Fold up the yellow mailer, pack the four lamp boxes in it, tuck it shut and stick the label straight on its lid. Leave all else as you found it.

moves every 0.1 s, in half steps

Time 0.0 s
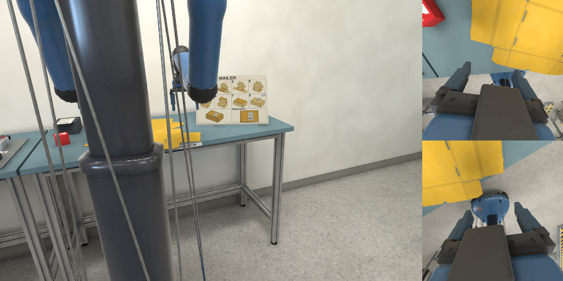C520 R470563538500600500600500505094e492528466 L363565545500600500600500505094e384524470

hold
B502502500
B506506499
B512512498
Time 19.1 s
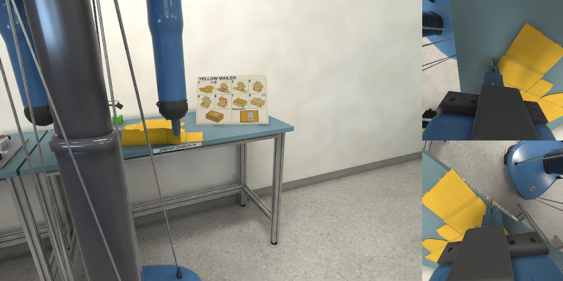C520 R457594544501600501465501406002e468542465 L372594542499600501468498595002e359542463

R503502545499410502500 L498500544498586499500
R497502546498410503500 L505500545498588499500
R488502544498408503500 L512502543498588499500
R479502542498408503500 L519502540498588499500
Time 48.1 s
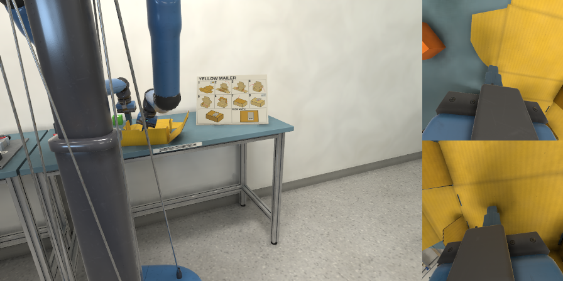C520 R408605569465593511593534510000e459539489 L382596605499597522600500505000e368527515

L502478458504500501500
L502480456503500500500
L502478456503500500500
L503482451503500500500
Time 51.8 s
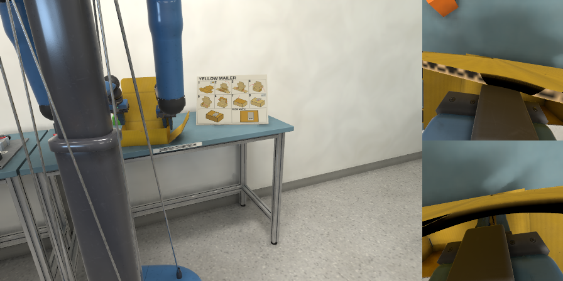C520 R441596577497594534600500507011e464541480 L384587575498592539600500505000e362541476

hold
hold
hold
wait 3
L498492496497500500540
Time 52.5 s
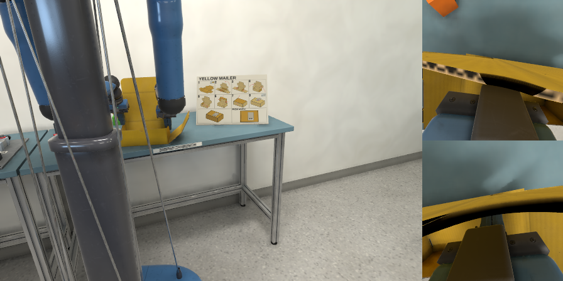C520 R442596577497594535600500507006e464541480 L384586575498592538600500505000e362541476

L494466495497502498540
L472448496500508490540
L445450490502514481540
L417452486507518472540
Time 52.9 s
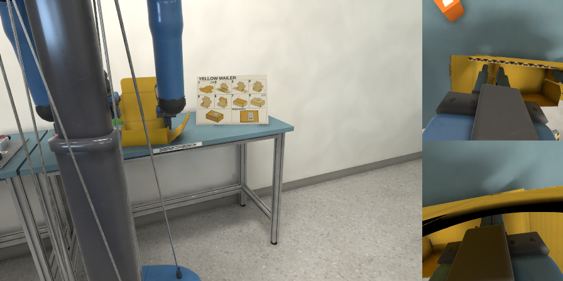C520 R442596577497594534600500507006e464541480 L375576573511592539599490497029e361541474

L400452482509522466530
L392474479504520465500
L396502480499512466500
L410538485494504469500
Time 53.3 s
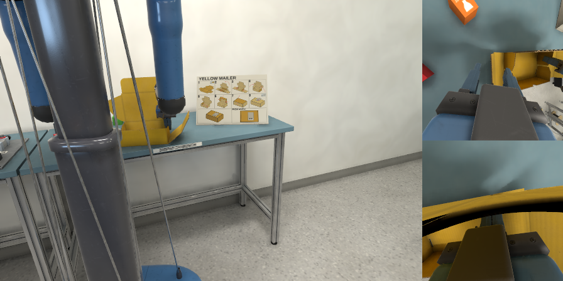C520 R441596577497594534600500507006e464541480 L355571568536585538593467486052e357542472

L429566487488498473500
L468574492490496484500
L505566497494498495500
L538540497
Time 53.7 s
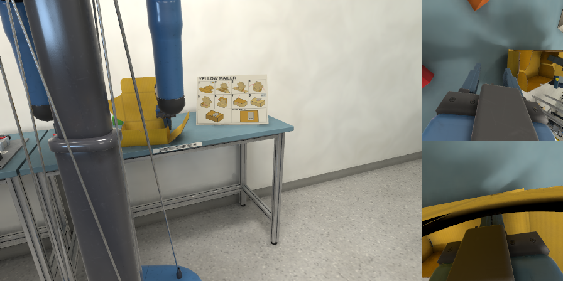C520 R441596577497594534600500507006e464541480 L347587567548581533588453489052e355541476

L560514499
L567500499500500500500
L567496499
L565494498
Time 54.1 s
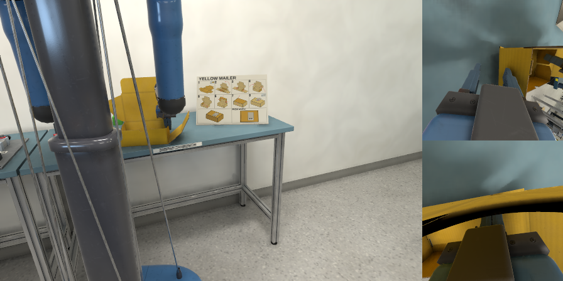C520 R441596577497594534600500507006e464541480 L362587566548581533588453489052e358542471

L565494498
L567496499
L568496500
L567498502499500502500
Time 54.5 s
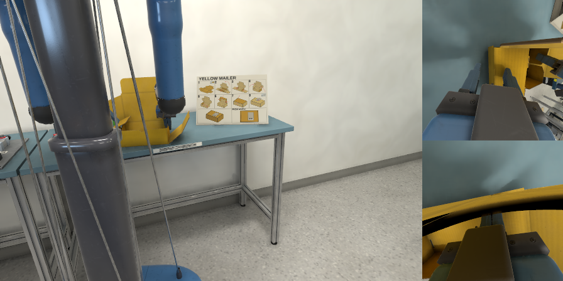C520 R441596577497594534600500507006e464541480 L375586566548581534588453489052e359542468

L563504504498498506500
L558514505498494519500
L548524504497488530500
L529530505496486540500
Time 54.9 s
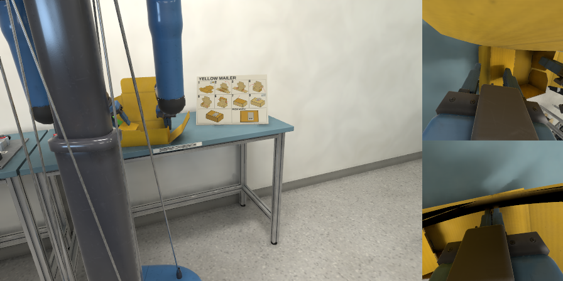C520 R441596577497594534600500507006e464541480 L387588567534587534594465495052e359542468

L513534506497484546500
L505538507498484544500
L501542506499486537500
L500542503498492522500
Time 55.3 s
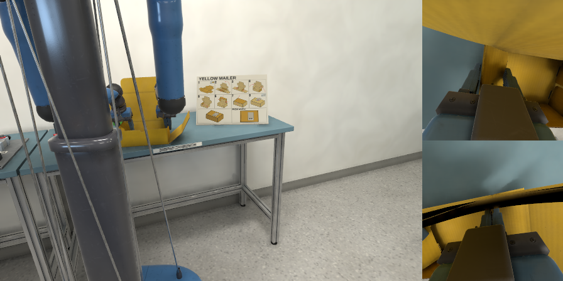C520 R442596577497594534600500507006e464541480 L389597568499594535600499507052e362542473

L500536500
L498522499
hold
hold
hold
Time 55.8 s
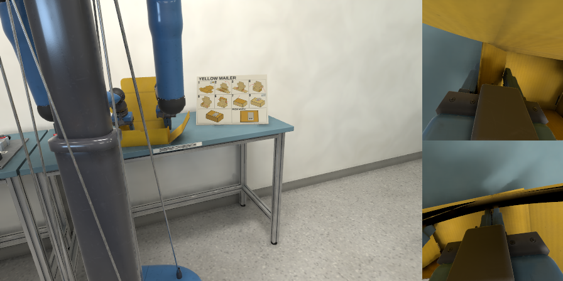C520 R442596577497594534600500507006e464541480 L389601568498594534600500508052e362541474

L490506500500500500460
L480512500500500500460
L480510500500500500460
L486506499499500502460
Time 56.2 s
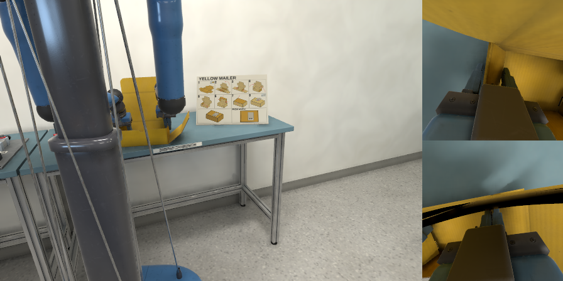C520 R441596577497594534600500508006e464541480 L387602568498594534600499507044e362541473

L483506499500500503470
L488504499
L491502498
L491500498
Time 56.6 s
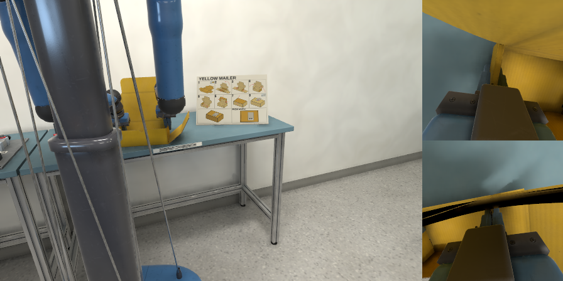C520 R441596577497594534600500508006e464541480 L385603568498594534600500508014e361542472

L491498498
L491498498
R503502502 L492508497
L497516498
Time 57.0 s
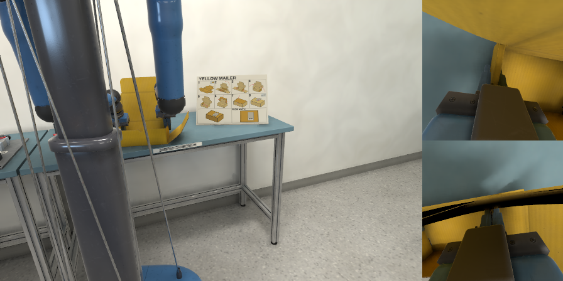C520 R441596577497594534600500509006e464541480 L384603568497594534600500508013e361542472

L498522499
L500530497
L500536497
L500538497
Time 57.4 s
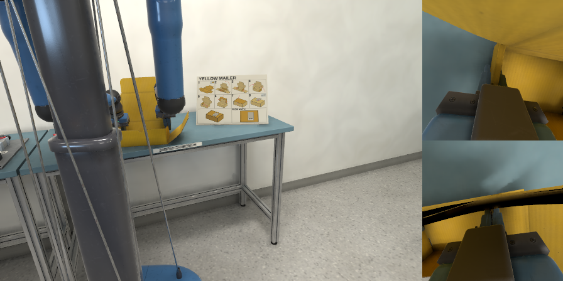C520 R441596577497594534600500508006e464541481 L384603568497594534600500507012e361541473

hold
hold
L500540497
hold
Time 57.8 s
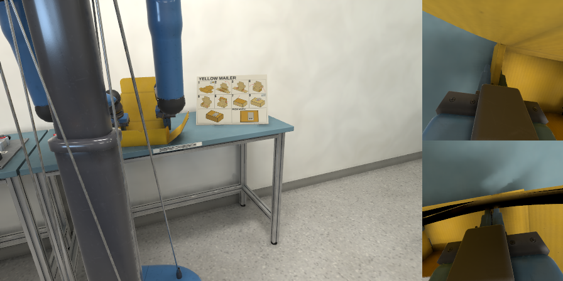C520 R441596577497594534600500508006e464541481 L384603568497594534600500508012e361541473

hold
L500526497
L500514497
L497506498
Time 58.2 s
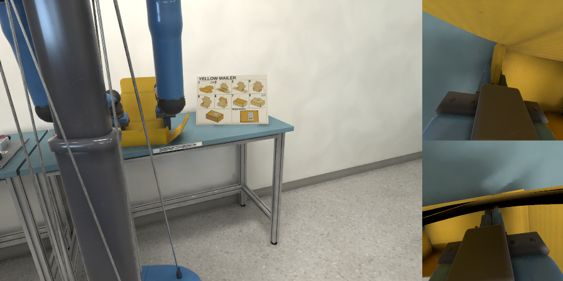C520 R441596577497594534600500508006e464541480 L384603568497594534600500508012e361542472

L492502497
L491500498
L490498497
hold
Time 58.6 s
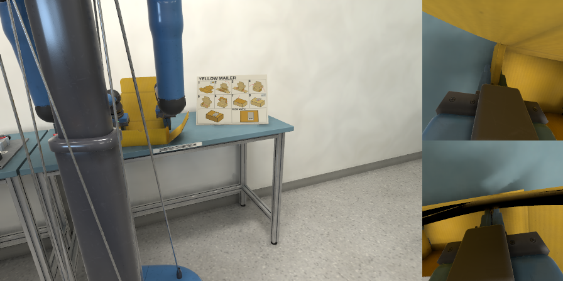C520 R441596577497594534600500509006e464541480 L383603568497594534600501508012e361542472

hold
L498508496
L502516497
L502522497
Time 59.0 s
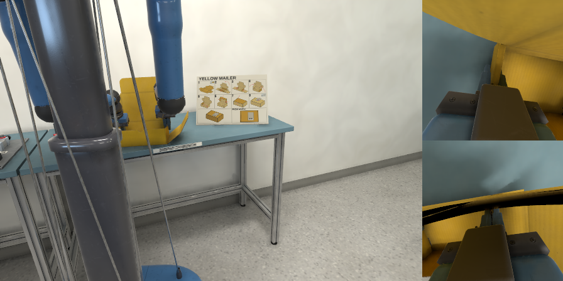C520 R441596577497594534600500509006e464541480 L383603568497594535600500508012e361541472

L502530497
L502534497
L502538497
L501540496
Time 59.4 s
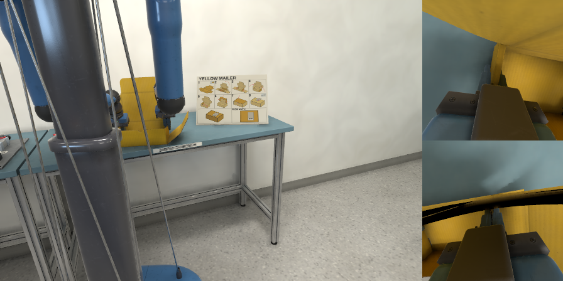C520 R441596576497594534600500508006e464541480 L383603568497594535600500507012e361541473

L501542496
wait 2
L502528497
L501514496
L495506496
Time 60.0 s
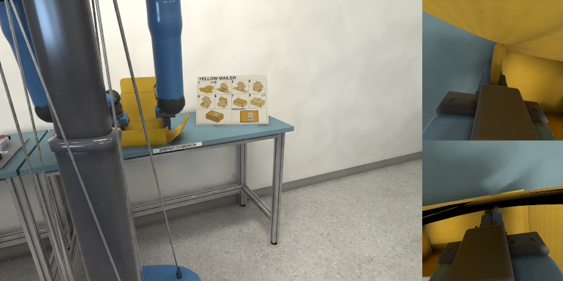C520 R441596576497594534600500508006e464541480 L383603568497594535600500507012e361542472

L490502497
L487498497
L487498494
L488500496
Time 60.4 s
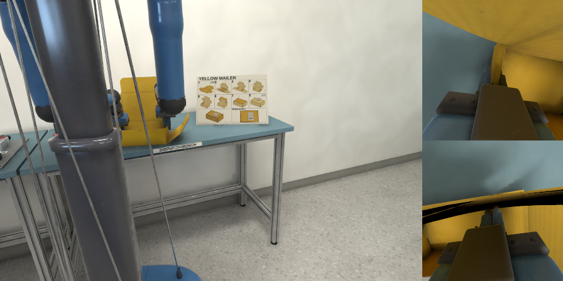C520 R441596577496594534600500510007e464541480 L383602568496594535600501507012e361542472

L491504495
L498510496
L505516497
L505522497
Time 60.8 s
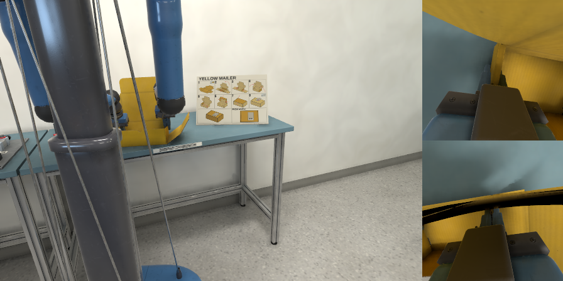C520 R440596577497594534600500509006e464541480 L383603568497594535600500508012e361541472

L505530497
L502534497
L502538497
L501540496
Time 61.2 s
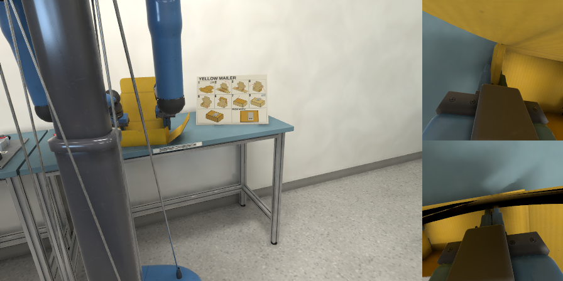C520 R441596576497594534600500508006e464541480 L383603568497594535600500507012e361541473

L501542496
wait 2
L501530493498500499508
L499520492
L499512492
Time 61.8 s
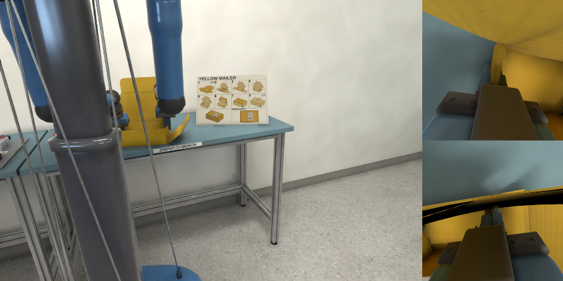C520 R441596577497594534600500509006e464541480 L383603568498594534600500507013e361542472

L499504492500500500508
L498502493500502500500
hold
hold
L498510493500500500500
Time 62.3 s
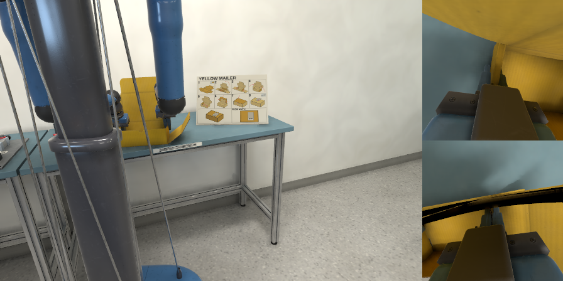C520 R441596577497594534600500509006e464541480 L384603568497594534600500508013e361542472

L499516492500498500500
L499522492
L499528492
L498532493500500500500
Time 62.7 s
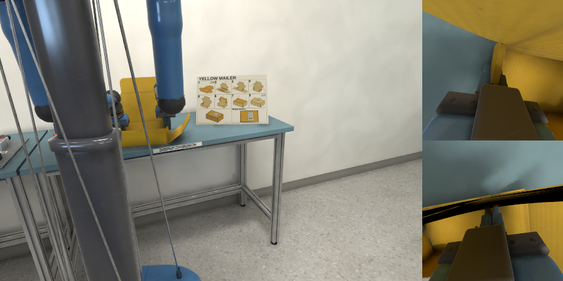C520 R441596577497594534600500508006e464541480 L384604568497594534600500509014e361541472

L498534493500500500508
hold
L498530493
hold
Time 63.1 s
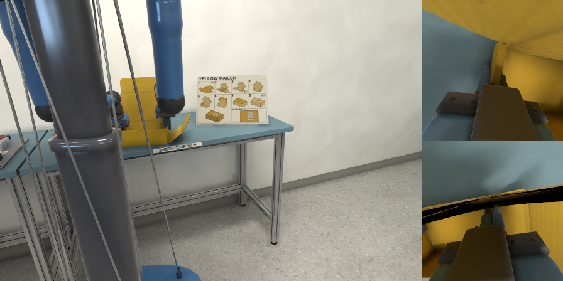C520 R441596577497594534600500508006e464541480 L384604567497594533600500509014e361541473

hold
hold
hold
R500502503500500500500
hold
hold
hold
R500502503
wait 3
R500502503500500500540
R500502503500500500540
R500502503500500500540
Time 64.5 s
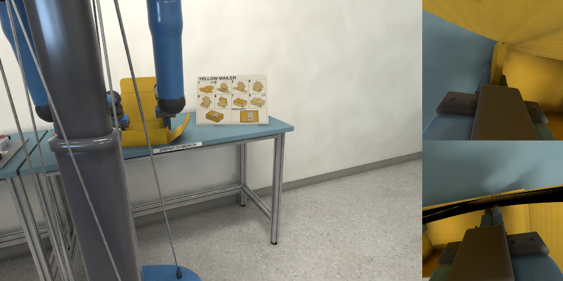C520 R441596577497594534600500509006e464541480 L384604567497594533600500509014e361542473

R500502503500500500540
R500502503500500500540
R498500503500500500529
R498500503
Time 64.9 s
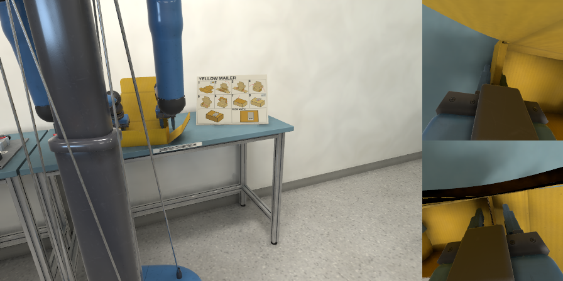C520 R441596577497594534600500509051e464541480 L384604567497595532600500509014e361542473

hold
R500496503
R502474504500502500500
R508450503500502503500
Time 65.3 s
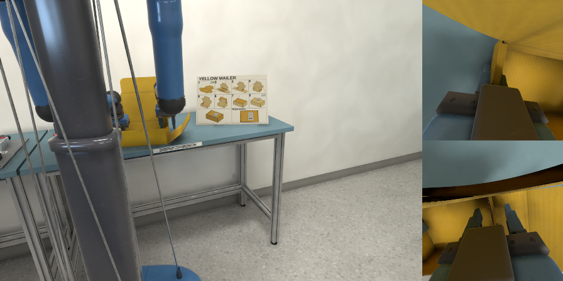C520 R441593577497594534600500508053e464541480 L384604567497595532600500509014e361541473

R522430505497498513500
R540420504496494525500
R563420504496490540500
R583430502495488552500
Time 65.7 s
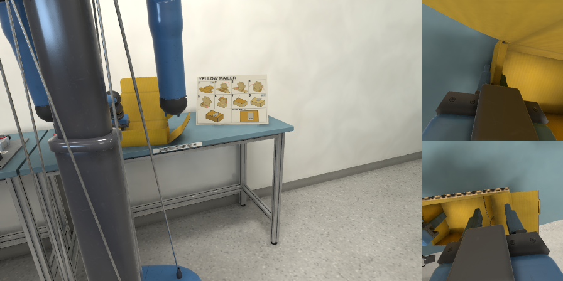C520 R450576577478592532597519512053e467541481 L384604567497595532600500509014e361541473

R596450501496486550500
R600476502496486540500
R599520504498488522500
R590558505501490508500
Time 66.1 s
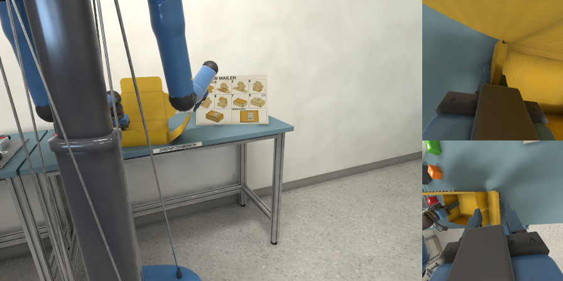C520 R472571576449582527586547521053e474539488 L384604567497595532600500509014e361542473

R564570502502494501500
R533566500500496497500
R494556498
R461540495
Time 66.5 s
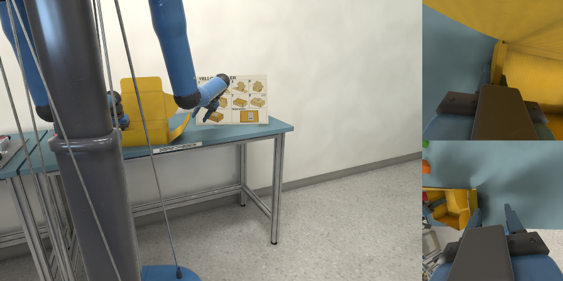C520 R480585576447581525584547525053e477539489 L384604567497595532600500509014e361541473

R443520491
R438502492
R436496491
R436496491
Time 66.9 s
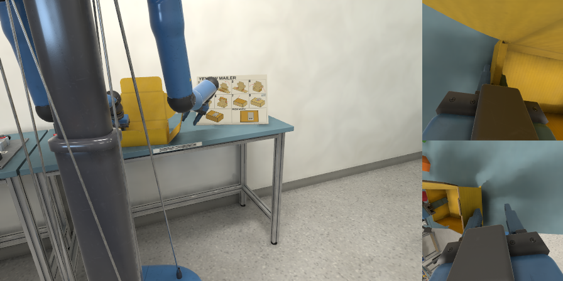C520 R466587574448582525585547524053e472540483 L384604567497595532600500509014e361541473

R438498492
R436498491
R435496492
R435498495
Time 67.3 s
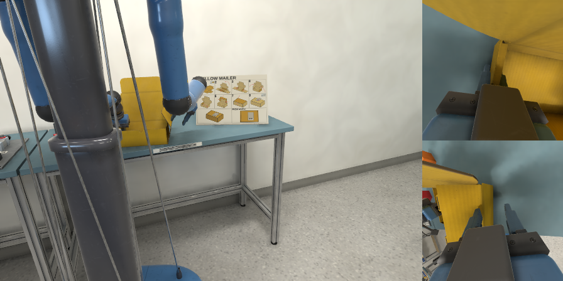C520 R452586571448581526585547524053e469541478 L384605567497595532600500509014e361541473

R437502496500500497500
R438506497502502491500
R443518498500506480500
R456528501502512466500
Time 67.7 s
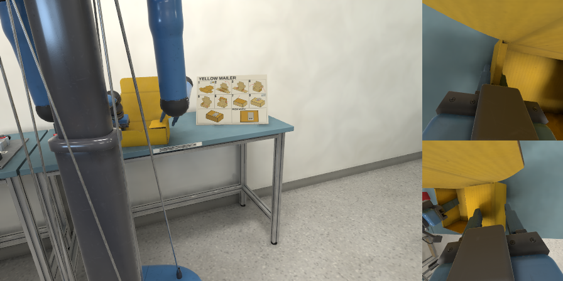C520 R440587570455585527589540522053e467541475 L384605567497595532600500509014e361541473

R473532505503516457500
R488534506505516455500
R497538508504514460500
R501542506503512467500
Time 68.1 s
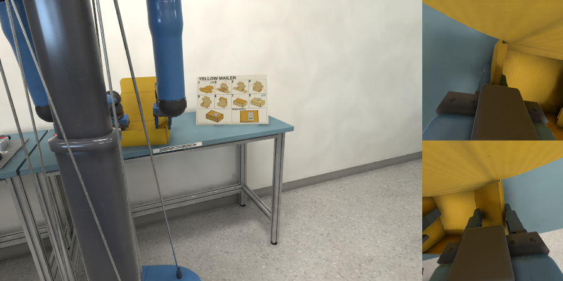C520 R436594571488594533599508512053e465541475 L384605567497595532600500509014e361541473

R499542504502508481500
R498540503499502494497
R499528502
R498514503
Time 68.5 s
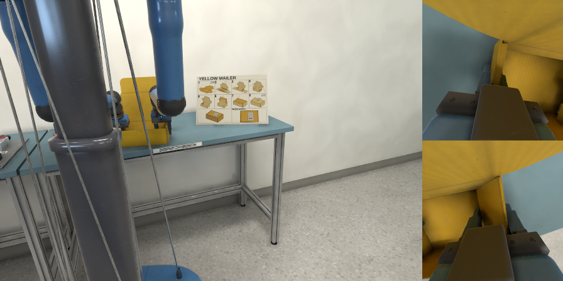C520 R436601571498594534600499509053e464541476 L384605567497595532600500509014e361541473

R498506503500500500508
hold
hold
hold
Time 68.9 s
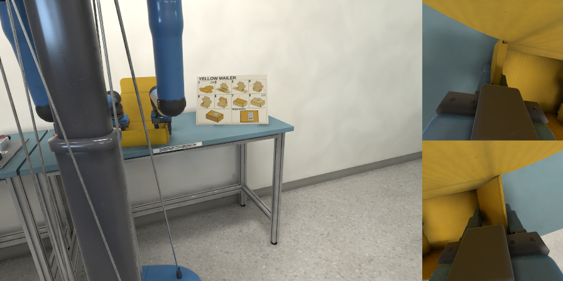C520 R436601571498594534600499509052e464541476 L384605567497595532600500509014e361541473

hold
R505508504499500502490
R515514504499500502490
R516512505500500500460
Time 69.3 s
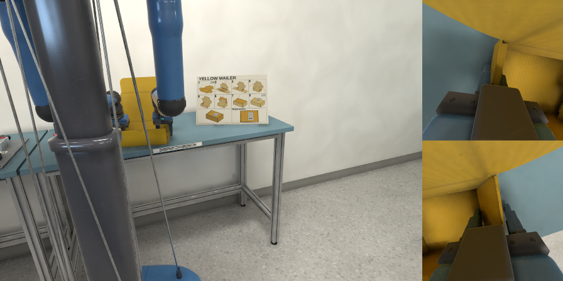C520 R438602571497594534600500509051e465541476 L384605567497595532600500509014e361542473

R513506506500500500460
R515506504
R500502503500500500467 L500502503500500500500
hold
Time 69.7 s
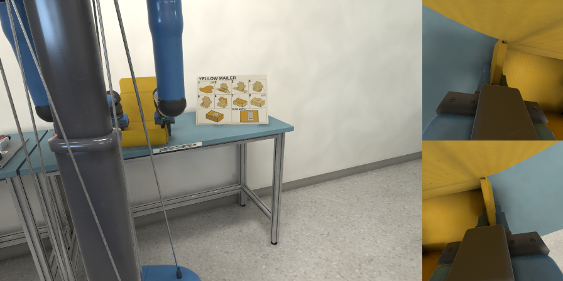C520 R440603571497594534600500508016e465542476 L383605567497595531600500509014e361542473

L508502506503500500508
hold
hold
hold
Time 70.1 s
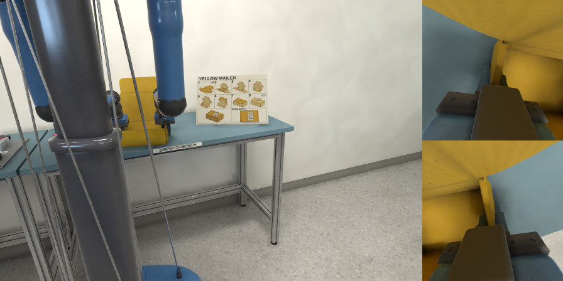C520 R440603571497594534600500509014e465541476 L383605567497595531600500509014e361542473

hold
hold
hold
hold
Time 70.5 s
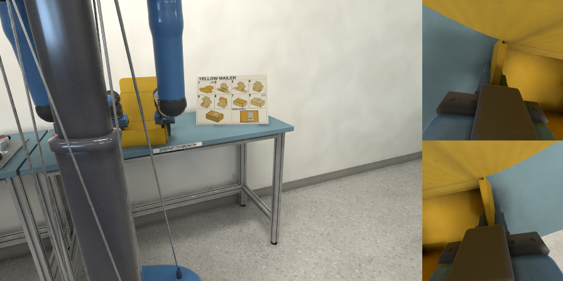C520 R440603571497594534600500509013e465541476 L383605567497595531600500509014e361542473

hold
R490502503 L512514501504500501500
R495504503 L516524500509500502500
R498502503 L514528498
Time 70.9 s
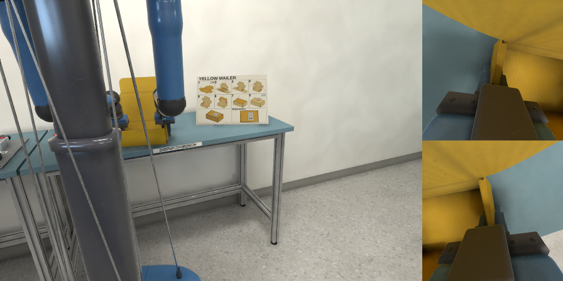C520 R440603571497594534600500509013e465541476 L383605567498595532600500509015e361541473

R498502503 L514528498507498501508
R499500504
hold
R496500505 L512528497506500502500
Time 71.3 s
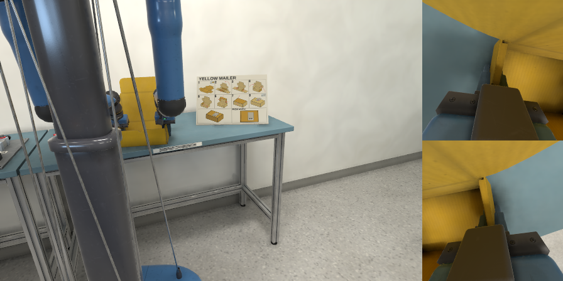C520 R441603571497594534600500509013e465541476 L383605567498595532600499509015e361541473

hold
hold
hold
hold
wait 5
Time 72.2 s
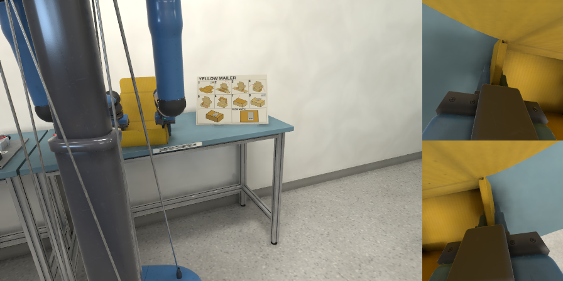C520 R441603571497594534600500509013e465541476 L383605567498595532600499508015e361541473

hold
R493504505502500501508
R492506504
R492510504
R491514505
R489520504502498501508
